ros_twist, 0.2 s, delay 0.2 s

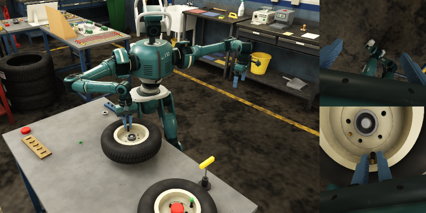R 419 -277 133, 12 1 -99, 4 -100 0, 16. L 373 428 245, 0 0 -100, 52 -85 0, 110. Base. Camera 1487 -519 922, -79 31 -53, 36 93 1

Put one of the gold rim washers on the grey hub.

right_twist: {linear: {x: -0.070, y: -0.159, z: 0.065}, angular: {x: 0.11, y: 0.03, z: -0.83}}
right_gripper: {position: 0.022}
left_twist: {linear: {x: 0.000, y: 0.000, z: 0.000}, angular: {x: 0.00, y: 0.00, z: 0.00}}
left_gripper: {position: 0.110}
cmd_vel: {linear: {x: 0.000, y: 0.000}, angular: {z: 0.00}}
